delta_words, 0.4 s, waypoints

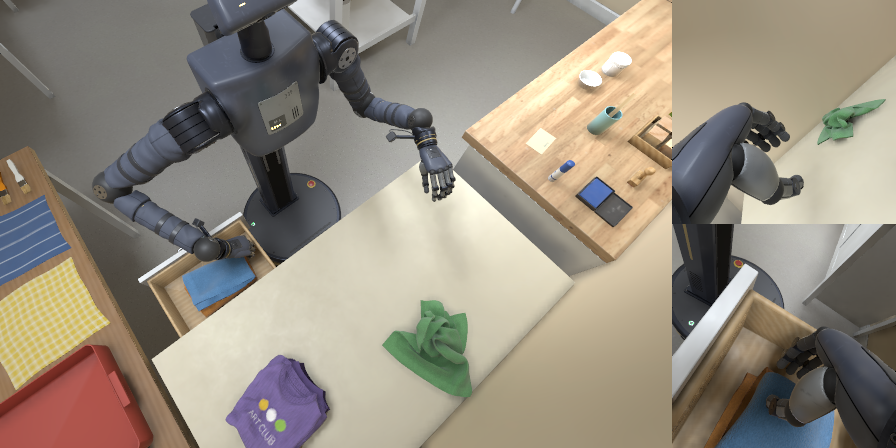R -337 1114 352, -25 97 -6, 79 24 57, 36, tips 15 21 124, 21 72 126, 4 72 126, -13 73 122, -28 75 109. L 304 853 459, 15 77 -62, -19 64 75, 46, tips 15 -16 124, 21 -77 125, 4 -78 125, -12 -78 122, -28 -80 109. Base. Camera 1839, 2 92 38, 100 -2 0

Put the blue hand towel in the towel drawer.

R left 1 down 11 tipaway 0 open 1t500500500i500500499m500500500r500500500l500501500 L right 0 close 1t500500500i500500500m500501500r500501500l500500500 B500500500
